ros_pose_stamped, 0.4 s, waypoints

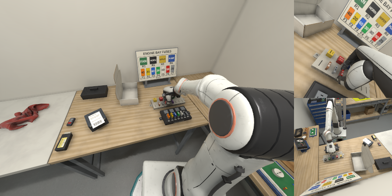R 594 15 45, 0 0 -100, 97 24 0, 7, tips 22 49 176, 21 93 178, 9 62 93, -14 58 84, -30 58 76. Base. Camera 23 159 641, 72 2 -69, 3 -100 0
pose: {position: {x: 0.5938, y: 0.0150, z: 0.0451}, orientation: {x: -0.615, y: -0.789, z: 0.002, w: 0.002}}
gripper: {position: 0.0070}
thumb: {thumb_x: 0.0217, thumb_y: 0.0492, thumb_z: 0.1760}
index: {index_x: 0.0214, index_y: 0.0932, index_z: 0.1776}
middle: {middle_x: 0.0094, middle_y: 0.0618, middle_z: 0.0935}
ring: {ring_x: -0.0136, ring_y: 0.0578, ring_z: 0.0836}
little: {little_x: -0.0302, little_y: 0.0581, little_z: 0.0755}
base: {forward: 0.0000, left: 0.0000, turn_left: 0.000}

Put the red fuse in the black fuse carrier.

pose: {position: {x: 0.5941, y: 0.0150, z: 0.0640}, orientation: {x: -0.615, y: -0.789, z: 0.002, w: 0.002}}
gripper: {position: 0.0000}
thumb: {thumb_x: 0.0245, thumb_y: 0.0753, thumb_z: 0.1665}
index: {index_x: 0.0256, index_y: 0.0668, index_z: 0.1691}
middle: {middle_x: 0.0095, middle_y: 0.0639, middle_z: 0.0893}
ring: {ring_x: -0.0142, ring_y: 0.0604, ring_z: 0.0794}
little: {little_x: -0.0303, little_y: 0.0593, little_z: 0.0719}
